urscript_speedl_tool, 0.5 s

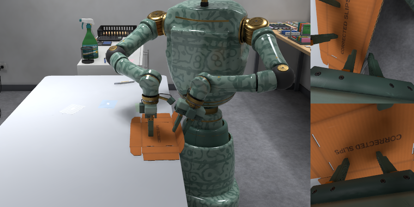R -18 631 1301, 0 100 0, 3 0 -100, 70. L 96 613 1253, -40 91 -3, 91 41 5, 30. Base. Camera 1405, 0 37 93, 100 0 0

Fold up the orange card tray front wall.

speedl(in_tool([0.000, 0.001, -0.095, 0.00, 0.00, 0.00]), a=5) # right
rq_move(91) # right
speedl(in_tool([-0.003, -0.001, 0.001, 0.00, 0.00, 0.00]), a=5) # left
rq_move(247) # left
set_base([0.000, 0.000, 0.000])
